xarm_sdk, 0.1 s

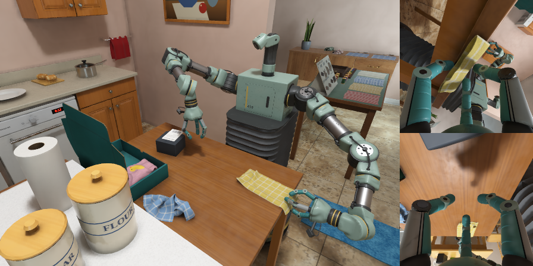R 438 -160 132, 1 18 -98, -86 50 8, 49, tips 0 -33 147, 28 16 146, -28 16 146. L 453 327 3, -11 -99 -13, 85 -16 50, 36, tips 0 23 144, 30 -18 146, -18 -10 144. Base. Camera 1215 463 710, -69 -53 -50, -61 80 -1
right.set_servo_cartesian([438.5, -159.7, 131.8, 175.1, 9.0, -120.8])
right.set_gripper_position(295)
right.move_thumb(0.0, -33.0, 146.6)
right.move_index(28.4, 16.3, 146.5)
right.move_middle(-28.1, 16.0, 146.3)
left.set_servo_cartesian([452.6, 327.2, 2.7, 104.6, 59.0, 6.2])
left.set_gripper_position(218)
left.move_thumb(0.0, 23.1, 144.4)
left.move_index(30.4, -17.6, 146.5)
left.move_middle(-17.6, -10.3, 143.7)
base.move(0.0, 0.0, 0.0)

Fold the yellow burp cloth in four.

right.set_servo_cartesian([438.7, -159.4, 131.8, 175.1, 9.1, -120.8])
right.set_gripper_position(297)
right.move_thumb(0.0, -33.3, 146.7)
right.move_index(28.1, 16.6, 146.6)
right.move_middle(-28.4, 16.2, 146.3)
left.set_servo_cartesian([453.3, 327.7, 4.6, 104.1, 58.9, 5.8])
left.set_gripper_position(0)
left.move_thumb(0.0, 3.1, 133.4)
left.move_index(-6.6, 4.4, 124.5)
left.move_middle(7.4, 4.7, 125.7)
base.move(0.1, 0.0, 0.0)
